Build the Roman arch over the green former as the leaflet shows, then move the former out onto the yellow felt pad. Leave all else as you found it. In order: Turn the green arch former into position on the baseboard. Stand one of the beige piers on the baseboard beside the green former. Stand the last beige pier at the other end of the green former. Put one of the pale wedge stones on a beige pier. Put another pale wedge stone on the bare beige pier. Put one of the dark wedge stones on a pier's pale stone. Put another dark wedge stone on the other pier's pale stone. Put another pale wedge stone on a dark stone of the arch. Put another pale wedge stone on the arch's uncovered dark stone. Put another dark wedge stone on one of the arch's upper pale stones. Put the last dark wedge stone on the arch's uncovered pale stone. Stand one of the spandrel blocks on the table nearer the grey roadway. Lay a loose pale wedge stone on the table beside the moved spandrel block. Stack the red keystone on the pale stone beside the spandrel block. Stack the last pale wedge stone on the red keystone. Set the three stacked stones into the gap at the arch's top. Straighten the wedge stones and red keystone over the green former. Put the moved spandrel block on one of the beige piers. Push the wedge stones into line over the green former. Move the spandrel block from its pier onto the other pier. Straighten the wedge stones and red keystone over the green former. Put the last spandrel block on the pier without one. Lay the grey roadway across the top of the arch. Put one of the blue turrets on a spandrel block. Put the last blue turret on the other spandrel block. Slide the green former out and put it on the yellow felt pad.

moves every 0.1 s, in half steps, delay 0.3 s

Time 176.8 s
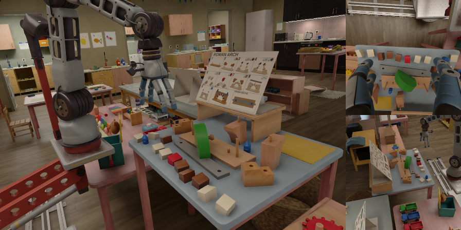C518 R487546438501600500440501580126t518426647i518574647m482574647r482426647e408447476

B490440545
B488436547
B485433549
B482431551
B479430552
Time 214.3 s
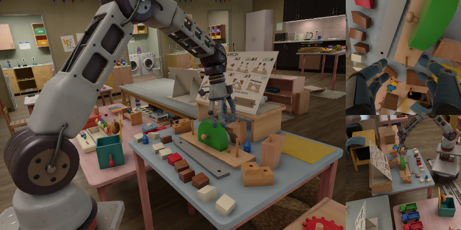C518 R546576450510598484556508582067t518458646i518541647m482541647r482458647e476470406

R529530411509464511500
R531532411507462511500
R531530411508464509500
R527530416508466507500
R523524432509470505500
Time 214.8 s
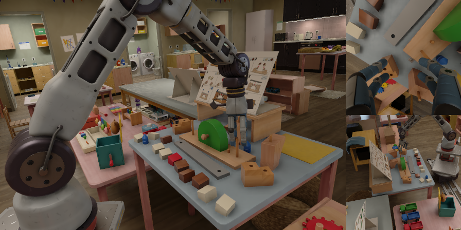C518 R554584427504600494527505596067t518458646i518541647m482541647r482458647e482469394

R515522450507478504500
R509522471503488503500
R503524489500494500500
R501518498
R500508500
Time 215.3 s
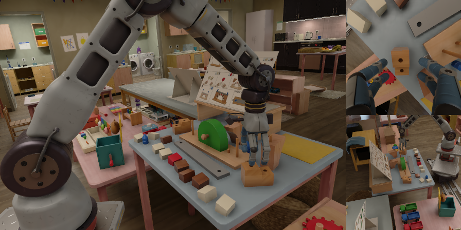C518 R559590412500600501504499600067t518458646i518541647m482541647r482458647e488471385

R502502501500500500500
hold
hold
hold
hold
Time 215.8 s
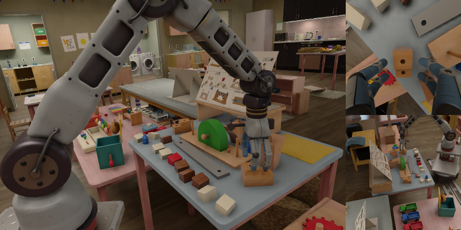C518 R559593412501600501503499600067t518458646i518541647m482541647r482458647e489472386

hold
hold
hold
hold
hold
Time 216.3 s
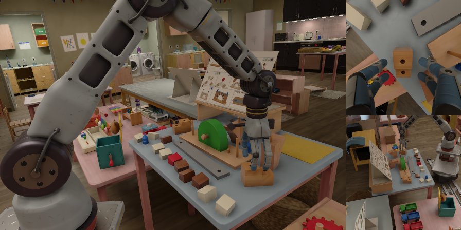C518 R559593412501600501503499600067t518458646i518541647m482541647r482458647e489472386

hold
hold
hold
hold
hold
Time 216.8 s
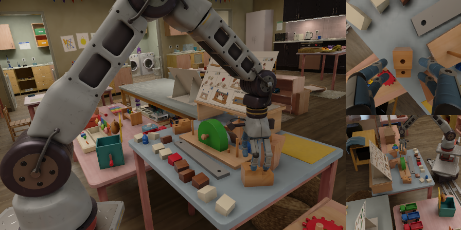C518 R559593412501600501503499600067t518458646i518541647m482541647r482458647e489472386

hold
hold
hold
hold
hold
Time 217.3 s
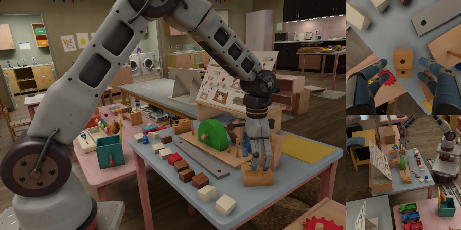C518 R559593412501600501503499600067t518458646i518541647m482541647r482458647e489472386

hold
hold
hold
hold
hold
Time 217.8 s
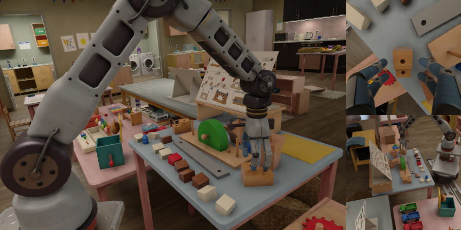C518 R559593412501600501503499600067t518458646i518541647m482541647r482458647e489472386

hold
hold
R500502500
R500516500t500504500i500496500m500496500r500504500
R500530500t500505500i500495500m500495500r500505500
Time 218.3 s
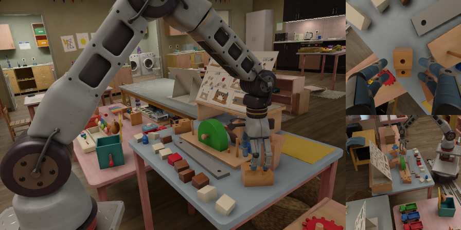C518 R559593412501600501503499600067t518458646i518541647m482541647r482458647e489472386

R500540500t500505500i500495500m500495500r500505500
R498542499t500505500i500495500m500495500r500505500
R500538500t500505500i500495500m500495500r500505500
R500528500t500505500i500495500m500495500r500505500
R500518500t500504500i500495500m500495500r500505500
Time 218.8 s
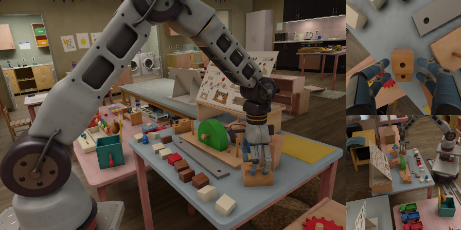C518 R559601412501600501503499600054t518465646i518535647m482535647r482464647e492475387

R498510499t500504500i500495500m500495500r500505500
R500506500t500499500i500495500m500495500r500505500
R500504500t500504500i500493499m500493499r500507499
Rt500515496i500478493m500478493r500522493
Rt500527491i500465485m500465485r500537485
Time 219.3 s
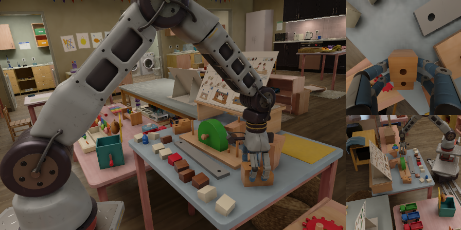C518 R559604412501600501503499600045t518469646i518530647m482530647r482469647e494477387

Rt500529489i500461482m500460482r500541482
R500498500
R500480500500502500500
R500456500500506500500r500539483
R499424504500514500500
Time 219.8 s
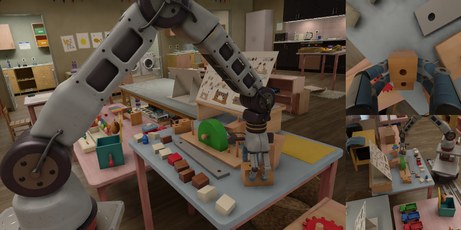C518 R559604412501600500503500600041t518471646i518528646m482528646r482471646e494477387

R497402511500520500500
R490392526500524500500
R483398541500526500500
R475412563500526500500
R469428581500526500500
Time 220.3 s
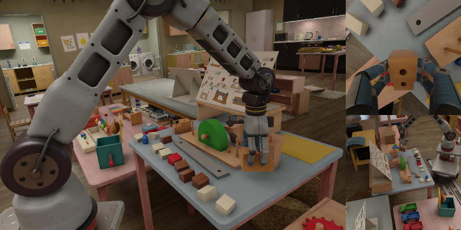C518 R558585414501600501516499599041t518471646i518528646m482528646r482471646e485469386

R463450595499526502500
R459468600500526500500
R457484606500524500500
R457490606502524501500
R457496608502526501500
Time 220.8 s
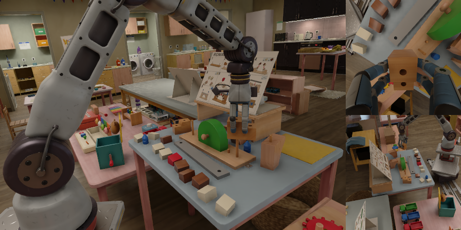C518 R550569435501600500539500592041t518471646i518528646m482528646r482471646e476464392

R457496608502526501500
R457496608500526500500
R457496606500526500500
R457494606502526501500
R457496608502526501500
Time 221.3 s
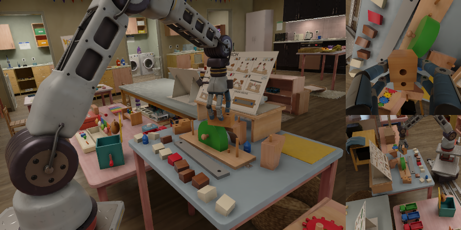C518 R538567462500600500559500581041t518471646i518528646m482528646r482471646e472468405

R457498608500526500500
R457504608500524500500
R459512600502524501500
R461522593502524501500
R471534575502520501500
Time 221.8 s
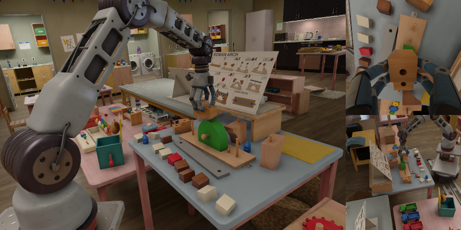C518 R525567493500600500577500564041t518471646i518528646m482528646r482471646e470476420

R479542554500516500500
R489540528500512500500
R495532511
R500518500
R500508500502500499500
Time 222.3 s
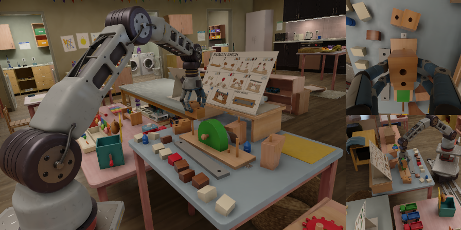C518 R519575507500600500585500552041t518471646i518528646m482528646r482471646e470486432

hold
hold
hold
hold
hold
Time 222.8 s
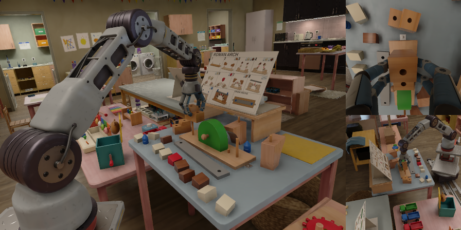C518 R519578507500600501586499551041t518471646i518528646m482528646r482471646e470486432

hold
hold
hold
hold
hold
